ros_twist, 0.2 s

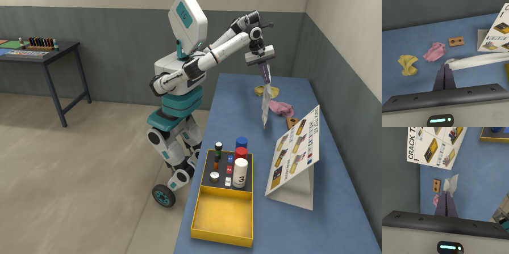R 577 -43 342, 30 25 -92, -86 -34 -37, 2. L 489 182 343, 36 11 -93, 35 -94 2, 2. Base. Camera 886 -1249 888, -44 70 -57, 85 53 -1

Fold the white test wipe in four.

right_twist: {linear: {x: 0.008, y: 0.010, z: -0.010}, angular: {x: 0.00, y: 0.00, z: 0.00}}
right_gripper: {position: 0.004}
left_twist: {linear: {x: 0.012, y: -0.004, z: -0.010}, angular: {x: 0.00, y: 0.00, z: 0.00}}
left_gripper: {position: 0.004}
cmd_vel: {linear: {x: 0.000, y: 0.000}, angular: {z: 0.00}}
